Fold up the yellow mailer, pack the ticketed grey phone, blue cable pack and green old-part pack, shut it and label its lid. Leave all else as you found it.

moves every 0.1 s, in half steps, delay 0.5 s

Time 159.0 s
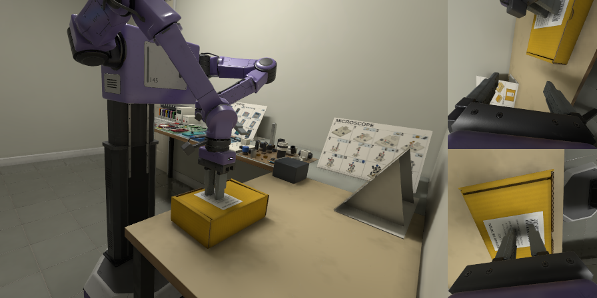C513 R502563400502600498427503568028e447444391 L518537447559546434466589531094e546467521

R455416464500500500540
R442420453500500500540
R437428451501500502526
R442436453
R455450465
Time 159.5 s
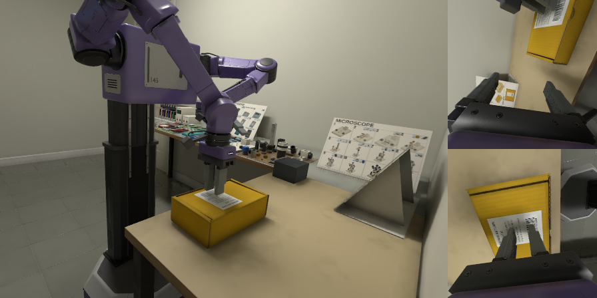C513 R501557399502600498426503568030e445442390 L519537446559546434466588531094e546467521

R468466476
R483484487
hold
R499500498
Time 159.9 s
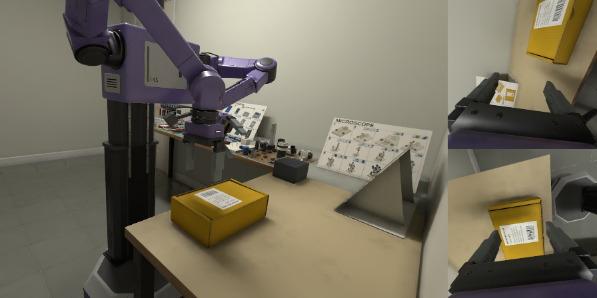C513 R492543391503600498426503568094e432432386 L518537446559546434466588531094e546467521

hold
hold
hold
hold
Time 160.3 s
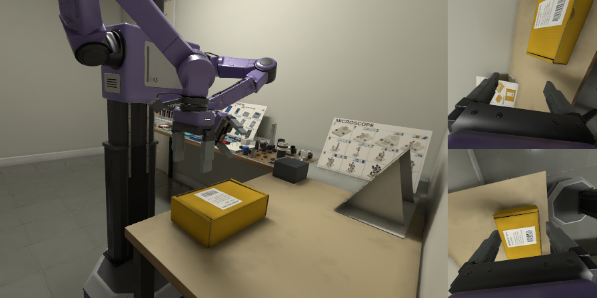C513 R487538387502600498426503568094e423428384 L518537447559546434466589531094e546467521

hold
hold
hold
hold
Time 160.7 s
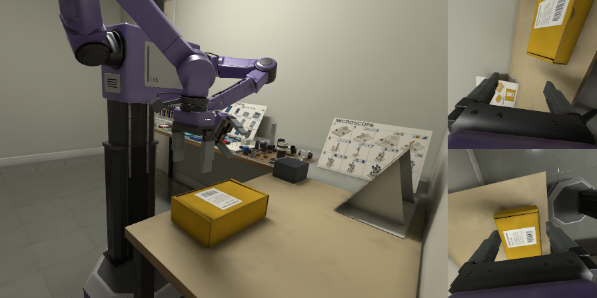C513 R487538387502600498426502568094e423428384 L518537447559546434466589531094e546467521

hold
hold
hold
hold
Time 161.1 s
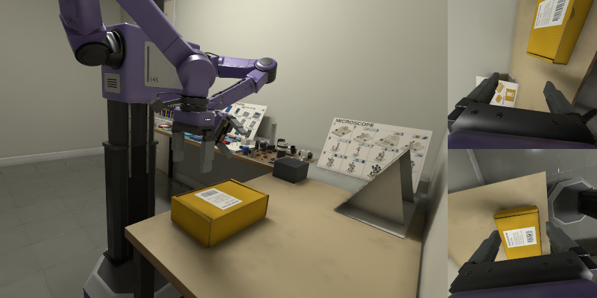C513 R487538387502600498426502568094e423428384 L518537447559546434466588531094e546467521

done
